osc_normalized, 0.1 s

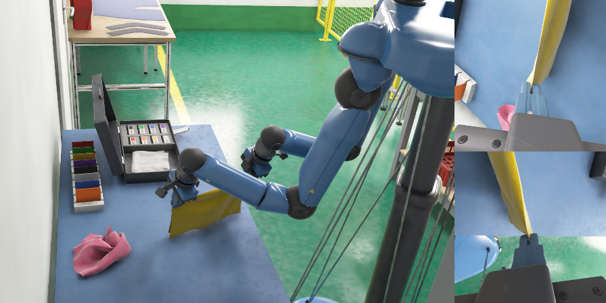R 400 58 144, 38 -17 -91, 79 -46 42, 2. L 530 284 143, 33 -26 -91, -79 45 -41, 2. Base. Camera -99 1463 1102, 33 -80 -50, -91 -42 8

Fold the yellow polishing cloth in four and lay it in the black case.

[-0.003, -0.054, -0.017, 0.012, 0.019, -0.030, 0.92, 0.021, -0.073, -0.019, 0.011, 0.013, -0.031, 0.92, 0.000, 0.000, 0.000]
